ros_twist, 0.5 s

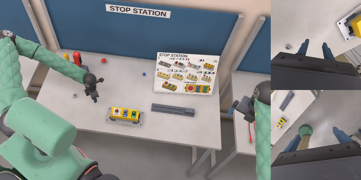R 604 -532 648, 0 0 -100, 0 -100 0, 110. L 544 292 88, 0 -1 -100, -42 -91 1, 46. Base. Camera 1 -429 1525, 45 31 -84, 59 -80 2

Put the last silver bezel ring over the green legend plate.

right_twist: {linear: {x: -0.001, y: 0.001, z: 0.001}, angular: {x: 0.00, y: 0.00, z: 0.00}}
right_gripper: {position: 0.110}
left_twist: {linear: {x: -0.045, y: 0.220, z: -0.036}, angular: {x: 0.00, y: -0.01, z: 0.58}}
left_gripper: {position: 0.046}
cmd_vel: {linear: {x: 0.000, y: 0.000}, angular: {z: 0.000}}
